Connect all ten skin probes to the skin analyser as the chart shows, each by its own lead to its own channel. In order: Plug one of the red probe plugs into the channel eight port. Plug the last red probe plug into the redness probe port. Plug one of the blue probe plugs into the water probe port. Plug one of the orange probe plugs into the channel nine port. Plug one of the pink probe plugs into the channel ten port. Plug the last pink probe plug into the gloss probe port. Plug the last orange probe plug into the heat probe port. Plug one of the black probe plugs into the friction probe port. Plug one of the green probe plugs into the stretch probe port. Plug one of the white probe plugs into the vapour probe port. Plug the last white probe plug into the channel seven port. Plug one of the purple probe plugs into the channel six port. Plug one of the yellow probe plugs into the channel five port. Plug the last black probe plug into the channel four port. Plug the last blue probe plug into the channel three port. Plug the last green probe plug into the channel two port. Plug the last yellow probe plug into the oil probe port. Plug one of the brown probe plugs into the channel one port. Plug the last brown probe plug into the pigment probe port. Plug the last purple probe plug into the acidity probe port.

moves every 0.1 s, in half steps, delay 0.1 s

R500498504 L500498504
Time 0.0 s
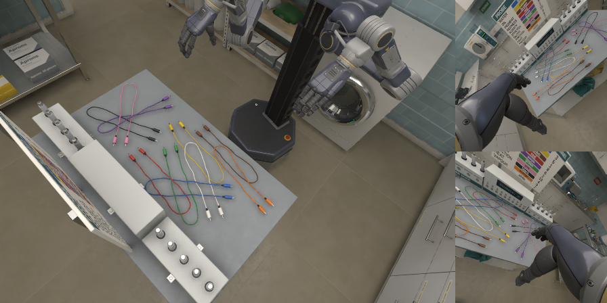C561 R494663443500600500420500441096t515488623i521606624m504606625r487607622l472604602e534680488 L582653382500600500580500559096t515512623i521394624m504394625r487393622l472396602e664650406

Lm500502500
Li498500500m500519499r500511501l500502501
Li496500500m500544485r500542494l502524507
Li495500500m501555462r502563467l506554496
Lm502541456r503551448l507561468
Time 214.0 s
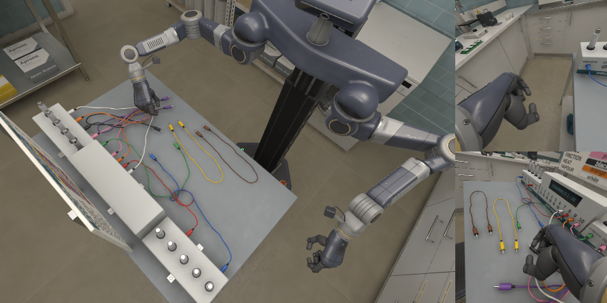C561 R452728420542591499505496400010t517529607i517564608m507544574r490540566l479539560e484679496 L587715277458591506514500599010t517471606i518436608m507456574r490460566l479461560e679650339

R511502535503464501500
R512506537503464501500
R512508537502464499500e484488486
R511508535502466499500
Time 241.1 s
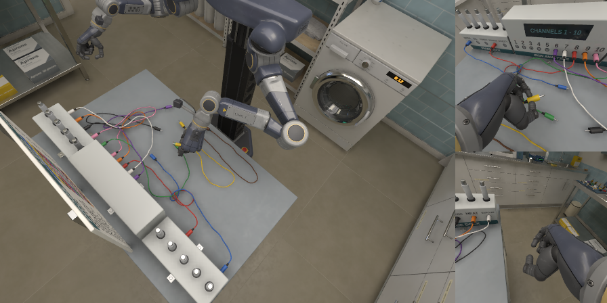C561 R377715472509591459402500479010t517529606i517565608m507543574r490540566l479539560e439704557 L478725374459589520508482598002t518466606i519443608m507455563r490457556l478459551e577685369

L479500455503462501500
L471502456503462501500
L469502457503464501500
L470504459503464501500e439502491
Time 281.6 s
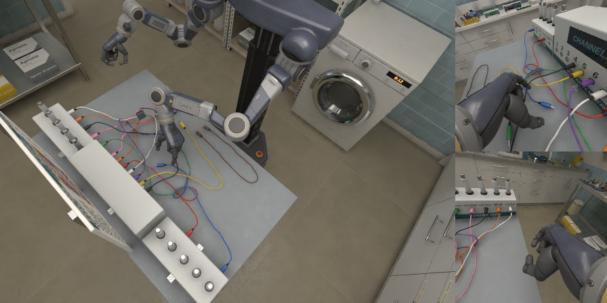C561 R404715465509591459402500479010t517529607i517565608m507544574r490541566l479539560e468722530 L464732369471591469427500568050t515498624i515409625m507457574r490460566l479461560e530690377

L506492504e496478493
L503496501
hold
hold
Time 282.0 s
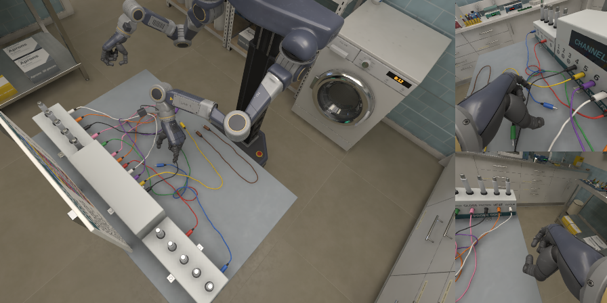C561 R404715465509591459402500479010t517529607i517565608m507544574r490541566l479539560e468721530 L465730370472591469426500568051t515498624i515408625m507457574r490460566l479461560e530684375

hold
Lt500499500i500501500
L504496498500504500500t500495496i500509489
L504490498500510500500t501488489i501513483
L504486494500520500500t500488483i501511484
L504486491500528500500t500491486i501509492
L506492490500532500500t500491492i501510498
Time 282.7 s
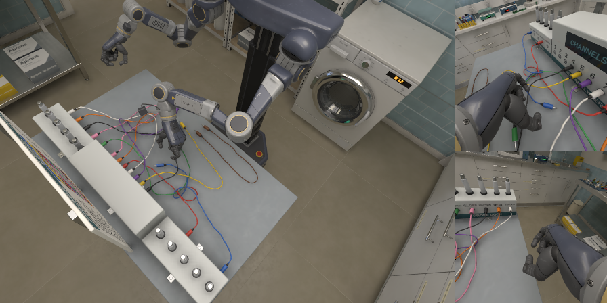C561 R404715465509591459402500479010t517529607i517565608m507544574r490541566l479539560e468722530 L465728369469591472434500575030t516485611i516423608m507457574r490460566l479461560e533683371

L506496490501532502500t501490498i501505500
L504498489499532503500t501495499i501505500e536490473
L504498489498532501500e534486474
L504498491500532500500
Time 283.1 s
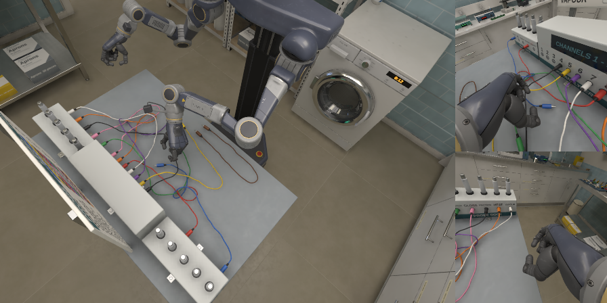C561 R404715465509591459402500479010t517529607i517565608m507544574r490541566l479539560e468722530 L465728367463591480452500588018t517477607i517430608m507457574r490460566l479461560e540682367

L504500491502532499500t500499500
L505506488500530500500t500499500
L504510489500528500500t500497500
L504510494501520502500t500500499i500502499
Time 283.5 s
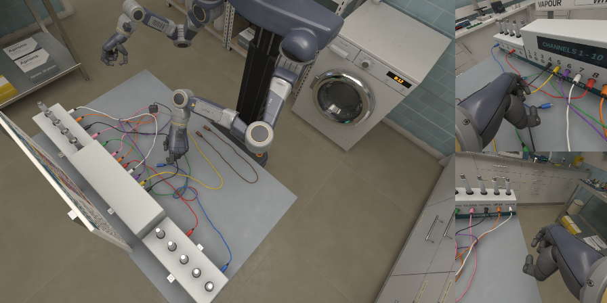C561 R404715465509591459402500479010t517529607i517565608m507544574r490541566l479539560e468722530 L465728365459591489474500597016t517476606i517432608m507457574r490460566l479461560e548681362

L503508496501512502500t500496499i500505498m500500498r500500498l500499498
L504504498500506500500t500499500i500501500m500499500r500501500l500499500e507494496
Lt500496499i500503499m500500498r500500498l500500499
Lt500500501i499497501m500500501r500500501l501500501
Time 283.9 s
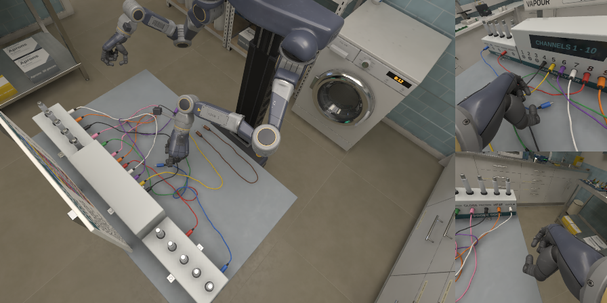C561 R404715465509591459402500479010t517529607i517565608m507544574r490541566l479539560e468721530 L466730364458591494485500599012t517473606i518435607m507457573r490460565l478461559e552680360

L503500501
hold
hold
L497508499
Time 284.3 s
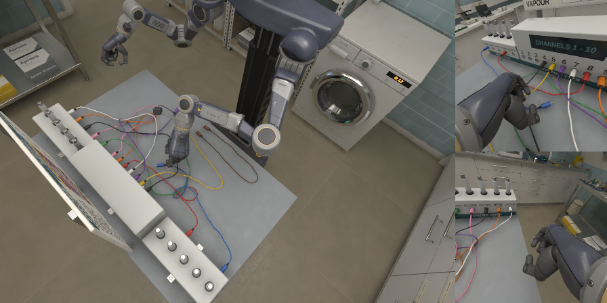C561 R404715465509591459402500479010t517529607i517565608m507544574r490541566l479539560e468722530 L466730365458591494485500599013t517473606i517433608m507457574r490460566l479461560e552680360

L490518498
L481536498
L474550497
L474554497e479520515
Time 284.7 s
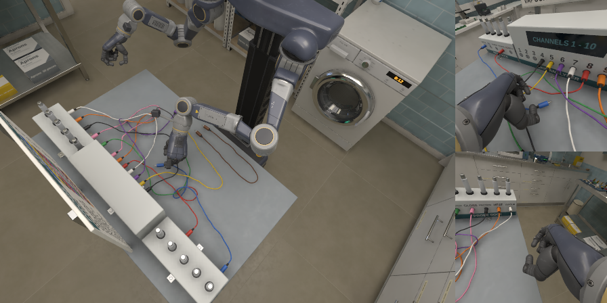C561 R404715465509591459402500479010t517529607i517565608m507544574r490541566l479539560e468721530 L463735364458591494485500599013t517473606i517432608m507457574r490460566l479461560e551683362

L480548497499502503500e484514513
L490538498
L498532501
L502520499500500500500
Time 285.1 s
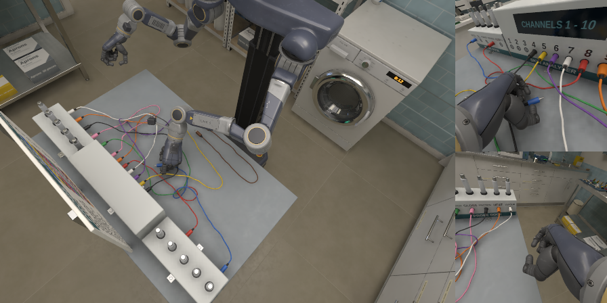C561 R404715465509591459402500479010t517529607i517565608m507544574r490541566l479539560e468721530 L458746364458590494486500599013t517473606i517432608m507457574r490460566l479461560e547688365

L503510501
L503504501
Lt500501500
L502502499
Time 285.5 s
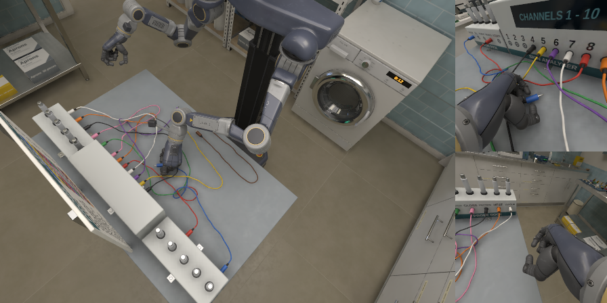C561 R404715465509591459402500479010t517529607i517565608m507544574r490541566l479539560e468721530 L458748364458590494486500599013t517473606i517432608m507457574r490460566l479461560e547688365

hold
Lt500497501i500504501
Lt500496501
Li500505500
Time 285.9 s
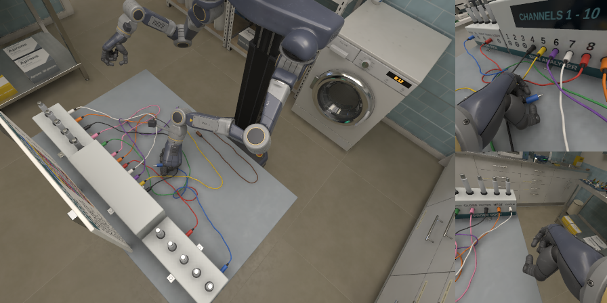C561 R404715465509591459402500479010t517529607i517565608m507544574r490541566l479539560e468721530 L458748363458590494486500599012t517472606i517434608m507457574r490460566l479461560e547688365

Lt500497500i501505500
Li501505500
Lt500498500i501505500
Lt500497500i501505500
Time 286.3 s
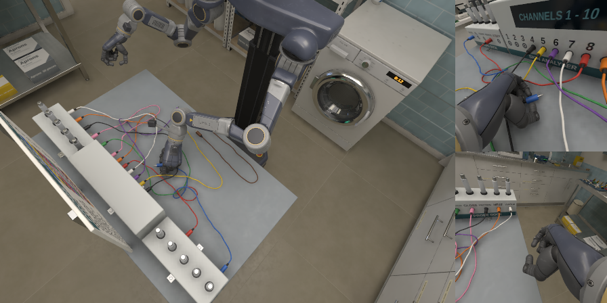C561 R404715465509591459402500479010t517529607i517565608m507544574r490541566l479539560e468721530 L458748364458590494486500599006t518469606i518439608m507457574r490460566l479461560e547688365

Li500505500
Li500502499
Lt500493497i501507496m500500498r500500498l500500498
Lt501488494i502511493m500500497r500500497
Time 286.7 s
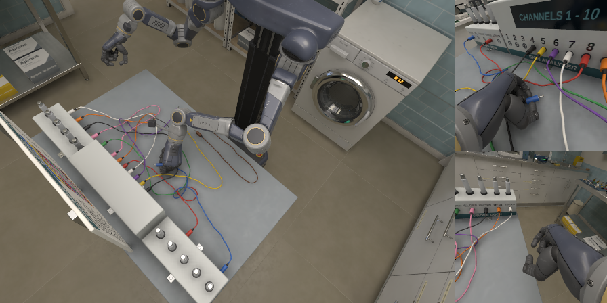C561 R404715465509591459402500479010t517529607i517565608m507544574r490541566l479539560e468721530 L458748363458590494486500599003t518468606i519443608m507457574r490460566l479461560e547688365

Lt501487494i502513493m500500497l501500497
Lm500500497r500500497
L503494501m500500497r500500497l501500497
L504488500m500500497
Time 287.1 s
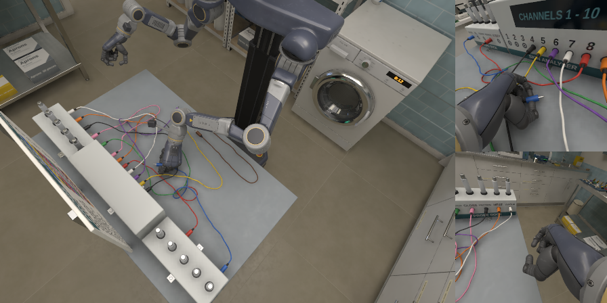C561 R404715465509591459402500479010t517529607i517565608m507544574r490541566l479539560e468721530 L458748363458590494486500599001t518466606i524444608m507457570r490460562l479461557e547688365

L504472496503494501500t502489495i496509495m500500497r500500497l500500498
L508456489504488500500t502493496i495506497m500500497l500500498e496480493
L511448481507480501500t502494497i496506497m500500497r500499497l500500498e494474492
L513448473511474504500m500500497l500499498
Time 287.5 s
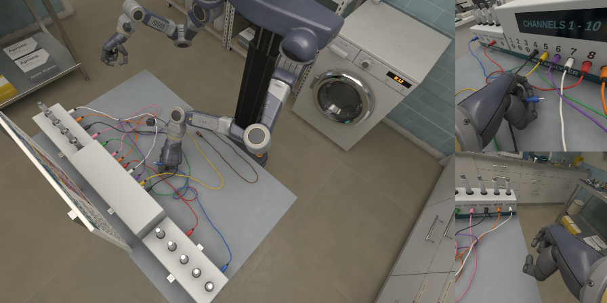C561 R404715465509591459402500479010t517529607i517565608m507544574r490541566l479539560e468722530 L458743362458591494481498598001t516466607i520444608m507457567r490460560l479461554e547686364

L515450468511470504500m500499498r500499498
L518452464511468504500m500499498r500499498l500499499
L521462458512468505500
L527474448512466505500
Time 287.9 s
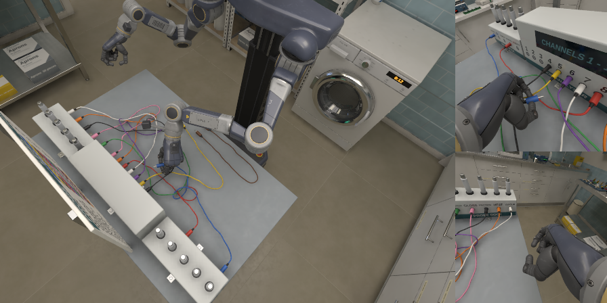C561 R404715465509591459402500479010t517529607i517565608m507544574r490541566l479539560e468722530 L461732356457590492461490591002t517466607i518443608m507456564r490459557l479459552e547683363

L527486443510466506500m500499500r499498499l500499499e508492494
L521496444508468507500
L512506444508470507500
L504518451508472507500
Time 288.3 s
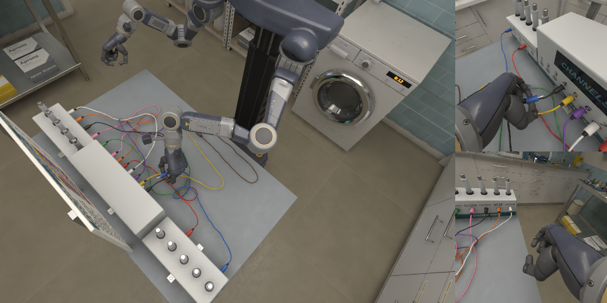C561 R404715465509591459402500479010t517529607i517565608m507544574r490541566l479539560e468722530 L466729344456589488440481578002t517467607i518443608m507455563r490457556l478458551e549682362

L494526462505480506500
L489530474502488504500t501493496
L491524487501494502500t501493497
L496514496
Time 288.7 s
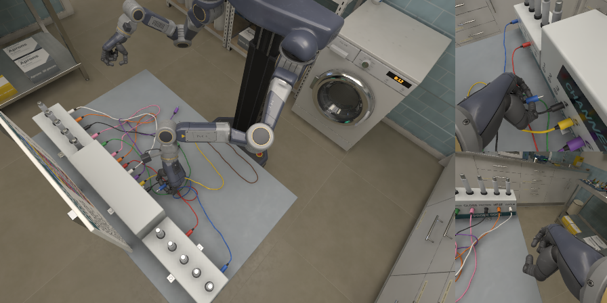C561 R404715465509591459402500479010t517529607i517565608m507544574r490541566l479539560e468722530 L464735334454588485429475566002t517466607i518443608m507455563r490457556l478458551e546684364

hold
L503500501
hold
hold
hold
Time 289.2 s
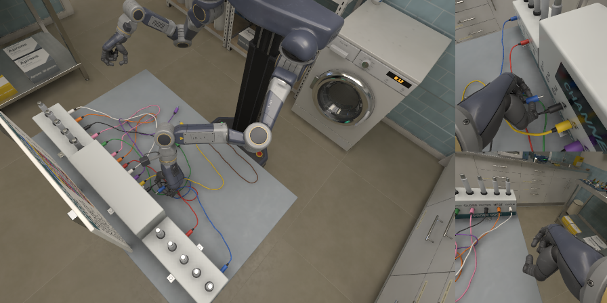C561 R404715465509591459402500479010t517529607i517565608m507544574r490541566l479539560e468722530 L464736334454588485429474566003t517467607i518443608m507455563r490457556l478458551e545684365

hold
L501500502
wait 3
L495498491504494496500
L486498482508490494500
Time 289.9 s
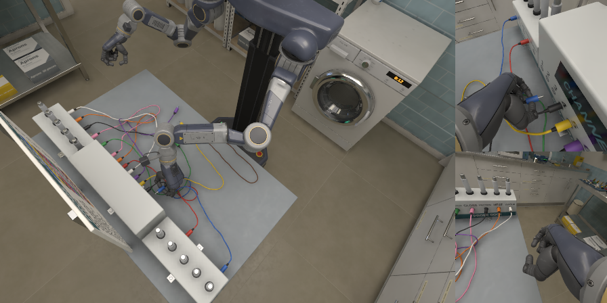C561 R404715465509591459402500479010t517529607i517565608m507544574r490541566l479539560e468722530 L464736334454588485429474566003t517467607i518443608m507455563r490457556l478458551e545685365

L482498482507492496500
L486498485502496499500
L492498488
L495496489
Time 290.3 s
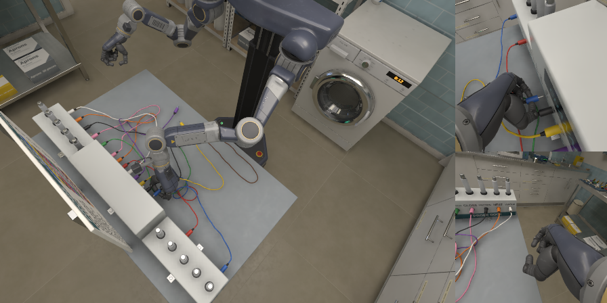C561 R404715465509591459402500479010t517529607i517565608m507544574r490541566l479539560e468722530 L460736330458590486425474560003t517467607i518443608m507455563r490457556l478458551e537682368

L495496491
L496498493500496500500
hold
Lt502492496i502508496
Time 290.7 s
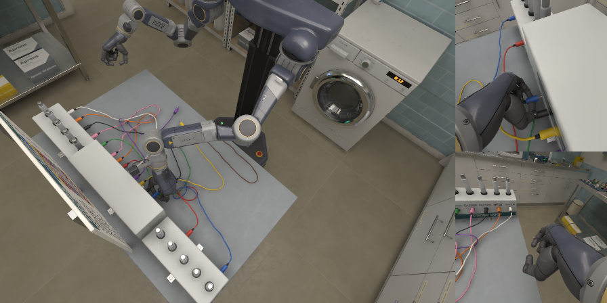C561 R404715465509591459402500479010t517529607i517565608m507544574r490541566l479539560e468722530 L459736329458590485424474559002t517467607i518443608m507455563r490457556l478458551e535681370

L501500497t502491495i502510495
Lt502489494i502511494
Lt502488494i502512493
L501498497t502485492i503515491
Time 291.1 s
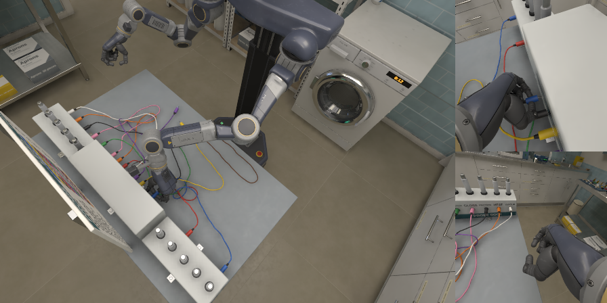C561 R404715465509591459402500479010t517529607i517565608m507544574r490541566l479539560e468722530 L458736329458590485424474559002t517466606i518443608m507455563r490457556l478458551e535681370

L497498495498494501500t503479488i504520487
L494498492498490501500t504479487i505520486
L493498490500488500500i504520486
L494498492500488500500
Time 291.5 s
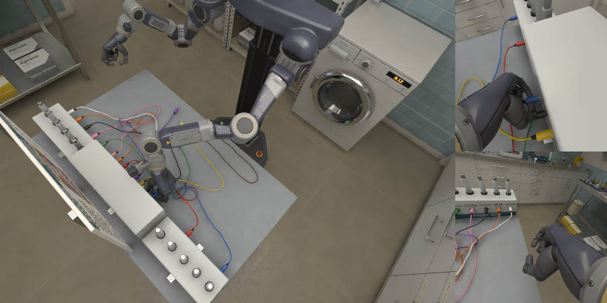C561 R404715465509591459402500479010t517529607i517565608m507544574r490541566l479539560e468722530 L458736328459590483421474555001t516466606i519444608m507455563r490457556l478458551e531680372

L494498492500488500500
L493498490498490501500
L492498488498492501500
L491498487498492501500
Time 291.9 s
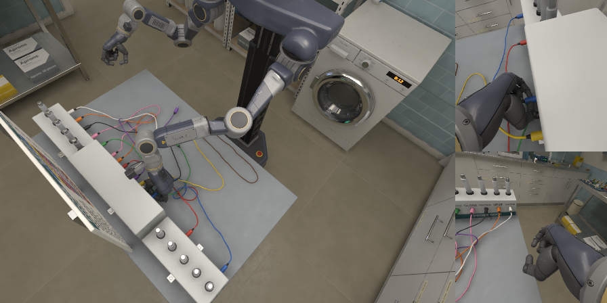C561 R404715465509591459402500479010t517529607i517565608m507544574r490541566l479539560e468722530 L457736327461590480417474549001t514465606i519444608m507455563r490457556l478458551e528679374

L491498487500494500500
L493498490
L493498490
hold
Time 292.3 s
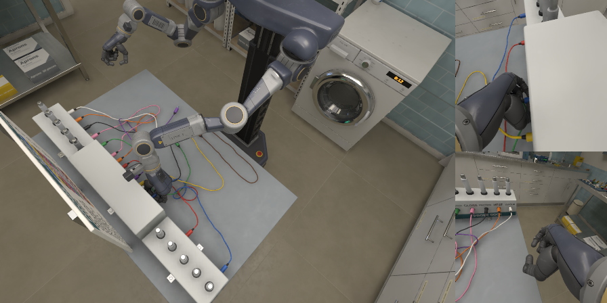C561 R404715465509591459402500479010t517529607i517565608m507544574r490541566l479539560e468721530 L456736326462590479415474545001t513465606i519443608m507455563r490457556l478458551e524677378

L496498493498504501500
L501498497498510501500
L504498500498518501500
L506500504500520500500e536506473
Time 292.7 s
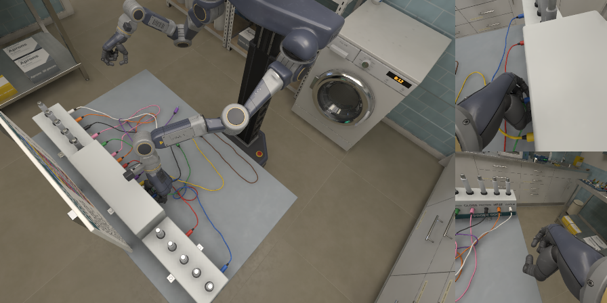C561 R404715465509591459402500479010t517529607i517565608m507544574r490541566l479539560e468721530 L456736326461590479416474548001t513465606i519443608m507455563r490457556l478458551e526678376

L506498504500514500500
hold
L504498503t503483490i503517489m500500499
Lt502487493i502513493m500500498r500499499l500499499
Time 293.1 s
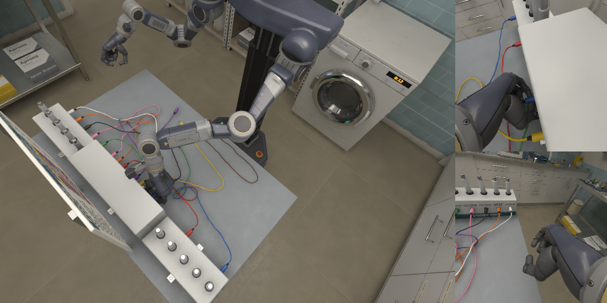C561 R404715465509591459402500479010t517529607i517565608m507544574r490541566l479539560e468722530 L457736326459589483421474556001t516465606i519444608m507455563r490457556l478458551e531679371

Lt502490495i502511495
Lt502489494i501512494m499500500
L504498503t502487492i501514491m500500501l501501500
Lt502484491i499516489r500501501l501501501
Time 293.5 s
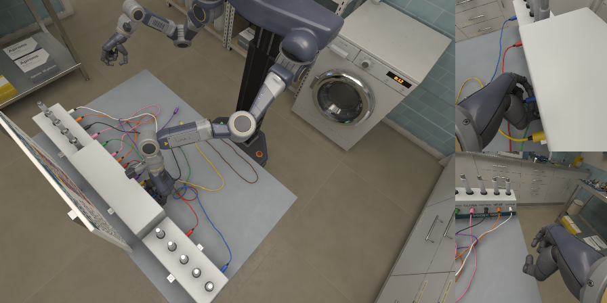C561 R404715465509591459402500479010t517529607i517565608m507544574r490541566l479539560e468722530 L457736327459590483421474556001t517466607i525444610m506455562r490456555l478457550e532679371

Lt502482489i498517487
Lt503481488i503519486
Lt504479487i505521485
hold
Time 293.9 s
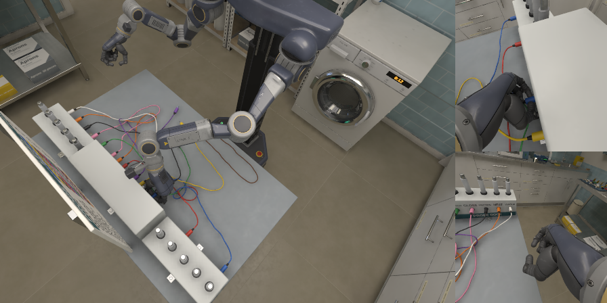C561 R404715465509591459402500479010t517529607i517565608m507544574r490541566l479539560e468722530 L457736327459589483421474556001t515465606i519444608m507455562r490457556l478458551e532679371

Lt502489494i502511493
Lt501500500i501500500
Lt500502500i500499500
Lt500503501i499498500
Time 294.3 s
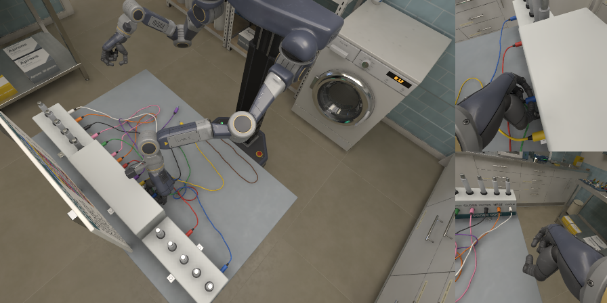C561 R404715465509591459402500479010t517529607i517565608m507544574r490541566l479539560e468722530 L457736327459589483421474556003t516466607i520442609m507455562r490457556l478458551e532679371

Lt499504500i499497499
Lt500506500i499493499m500501503r500501502l500501501
Lt501506500m500501506r500503503l501503503
Lt501505500i499496500r500502506l501502505
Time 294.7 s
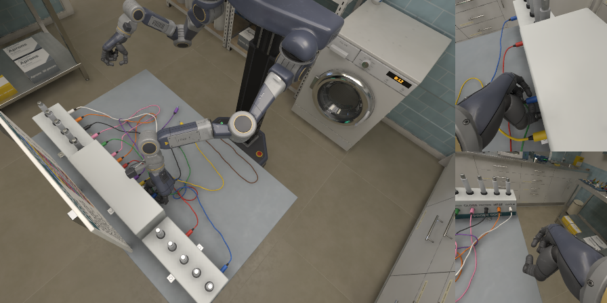C561 R404715465509591459402500479010t517529607i517565608m507544574r490541566l479539560e468722530 L457736327459589483421474556011t516472606i518436608m507456565r490459558l478460552e532679371

Lt501503500i499500500m500500506r500501504l500501503
Lt501502500m500500506r500500503l500500502
Lr500500502l500500502
L503498501t501501500m499501503r500500502
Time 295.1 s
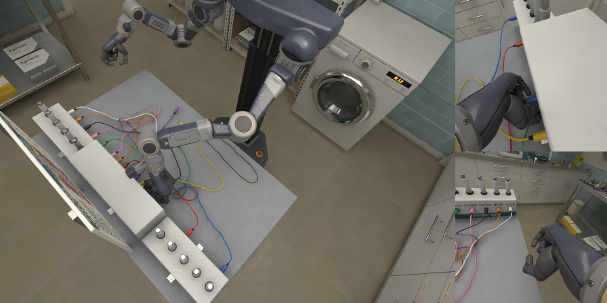C561 R404715465509591459402500479010t517529607i517565608m507544574r490541566l479539560e468722530 L457736327459589483421474556013t517474606i517435608m507456572r490460562l478461556e532679371

L509488500r500500502
L517474498t500499500r500500502l501500502
L537462493496502497500t500497500r500500502
L563458488493504495500t499496500r500500502
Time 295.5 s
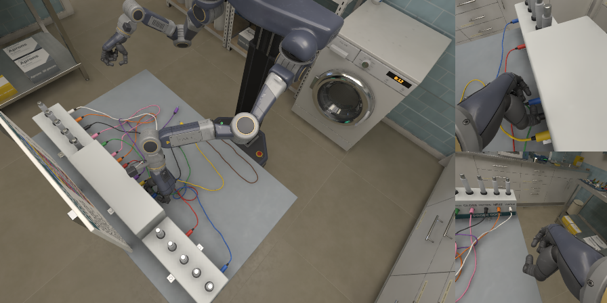C561 R404715465509591459402500479010t517529607i517565608m507544574r490541566l479539560e468722530 L461731326459590483422475557012t518474606i517436608m506457574r490460565l479461558e536679368

L588462484491506491500l500500501e578494454
L603470482490506489500e588496457
L606474480487506488500e592498465
L606478480487508488500e591498472
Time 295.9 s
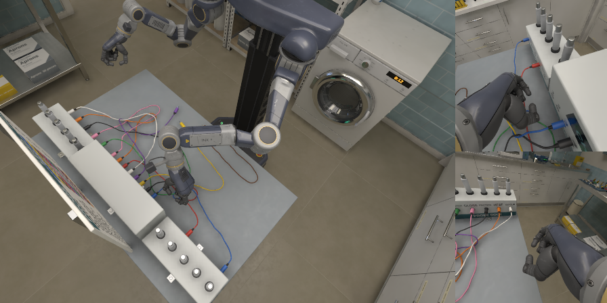C561 R404715465509591459402500479010t517529607i517565608m507544574r490541566l479539560e468722530 L481724322465591477423486562009t517471606i517436608m506457574r490460566l479461559e555678358

L605478481487508488500e590496479
L601478482487506488500e589494486
L585482486491504491500e572494492
L557488489495504494500e550496497
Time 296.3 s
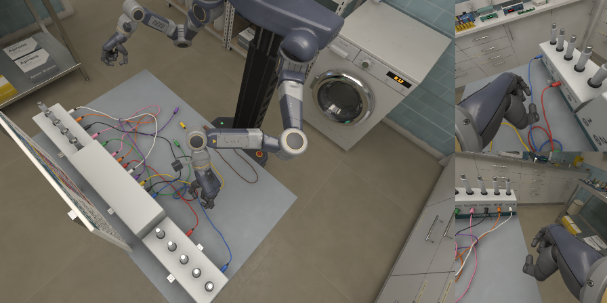C561 R404715465509591459402500479010t517529607i517565608m507544574r490541566l479539560e468722530 L501720318470591471425497567009t517471606i517436608m506457574r490460566l479461559e571677355

L530492494496502496500e526494498
L513496498
hold
hold
